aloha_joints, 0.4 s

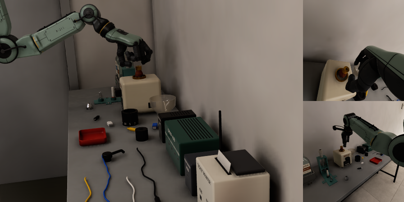R joints 25 1 113 -16 -70 26, 549 -258 186, 17 -8 -98, 62 -76 17, 24, tips 22 26 129, 23 85 130, 8 52 89, -14 48 80. Torso joints 735. Camera -233 -1767 528, 47 84 -27, 86 -50 -6
[0.437, 0.022, 1.970, -0.278, -1.220, 0.459, 0.21, 0.022, 0.026, 0.129, 0.023, 0.085, 0.130, 0.008, 0.052, 0.089, -0.014, 0.048, 0.080, 0.735]

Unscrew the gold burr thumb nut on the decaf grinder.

[0.286, 0.204, 1.844, -0.561, -1.640, 0.914, 0.17, 0.022, 0.029, 0.128, 0.023, 0.080, 0.130, 0.008, 0.052, 0.088, -0.014, 0.048, 0.079, 0.735]
